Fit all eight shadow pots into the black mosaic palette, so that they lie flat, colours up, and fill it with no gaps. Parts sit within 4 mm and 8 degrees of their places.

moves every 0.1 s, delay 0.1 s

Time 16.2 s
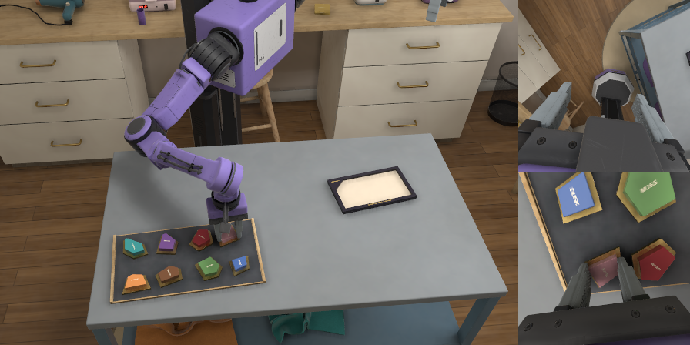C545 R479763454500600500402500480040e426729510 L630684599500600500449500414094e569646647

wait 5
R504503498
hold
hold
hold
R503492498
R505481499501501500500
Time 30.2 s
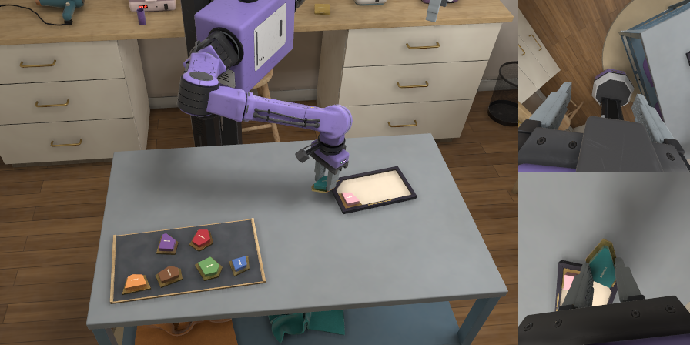C545 R547754493499600500435500576034e470682495 L630684599501600500449500414094e569646647

R542509513500489499500
R525509506
R513508501
R505506498500499499500
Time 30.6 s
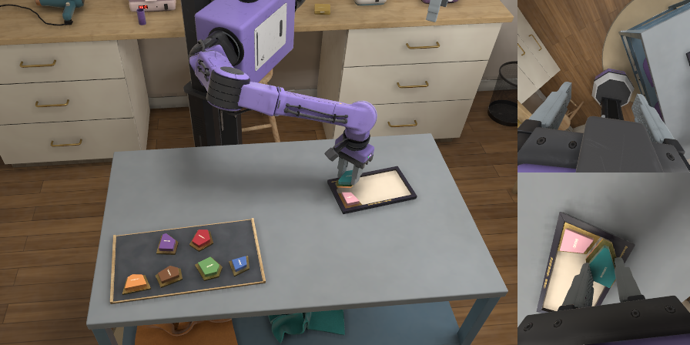C545 R562756499499600500424499566034e486681497 L630684599500600500449500414094e569646647

hold
hold
hold
hold
hold
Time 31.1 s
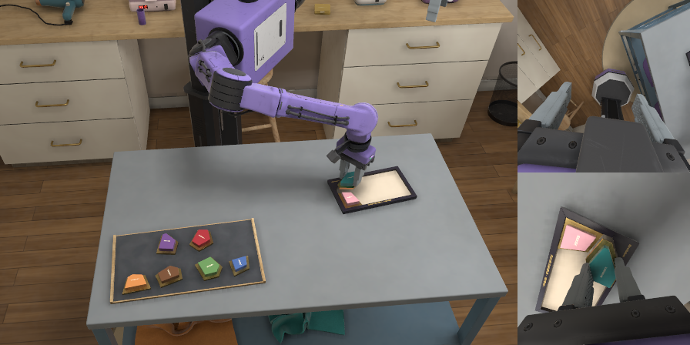C545 R563757499500600500424500565034e486682497 L630684599500600500449500414094e569646647

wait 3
R504504499
R505507500
R505510500500499500500
R503512499
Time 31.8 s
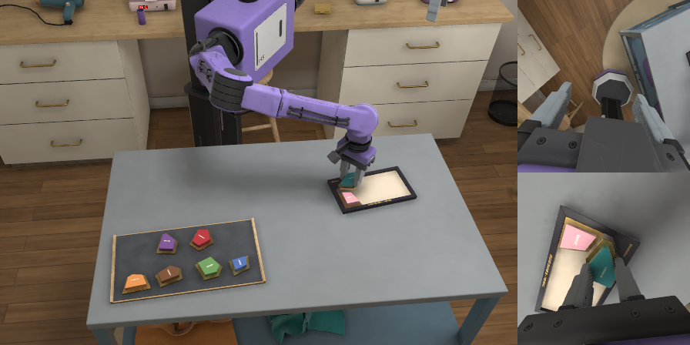C545 R564758499500600500424500565034e487682497 L630684599500600500449500414094e569646647

R502511499
R501510499
R500508498
R498506498
